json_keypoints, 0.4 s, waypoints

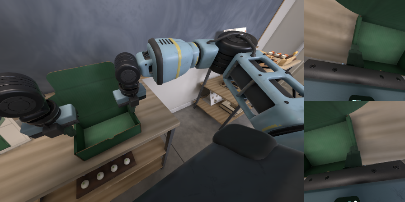R 498 -119 96, 17 0 -99, 0 -100 0, 0. L 499 116 97, 18 -1 -98, 0 -100 1, 0. Base. Camera 186 -41 432, 64 -37 -68, -50 -87 0
{"right": {"points": [478.5, -118.2, 214.3, 498.4, -108.7, 96.0, 498.5, -128.7, 96.1]}, "left": {"points": [477.6, 117.1, 214.7, 499.0, 105.7, 96.7, 499.1, 125.7, 96.5]}, "base": [0.0, 0.0, 0.000]}

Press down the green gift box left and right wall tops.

{"right": {"points": [478.5, -118.2, 199.4, 498.5, -108.7, 81.1, 498.6, -128.7, 81.1]}, "left": {"points": [477.6, 117.0, 200.3, 498.9, 105.5, 82.3, 499.0, 125.7, 82.1]}, "base": [0.0, 0.1, 0.000]}
